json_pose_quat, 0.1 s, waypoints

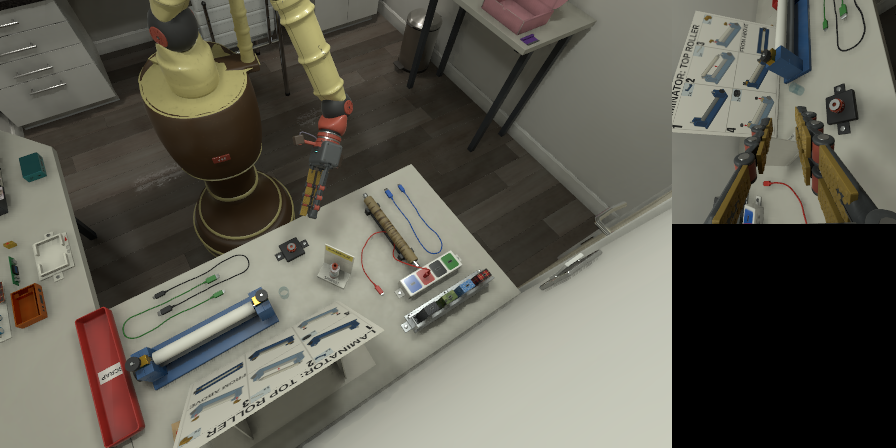R 609 193 981, 69 -52 -51, -66 -17 -73, 28. Base. Camera 1048 52 1757, -43 21 -88, 37 93 4
{"arm": {"position": [0.609, 0.193, 0.981], "rotation": [0.090, -0.589, 0.638, -0.488], "gripper": 0.028}, "base": [0.000, 0.000, 0.000]}

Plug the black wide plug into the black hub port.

{"arm": {"position": [0.613, 0.161, 0.982], "rotation": [0.080, -0.500, 0.723, -0.470]}}
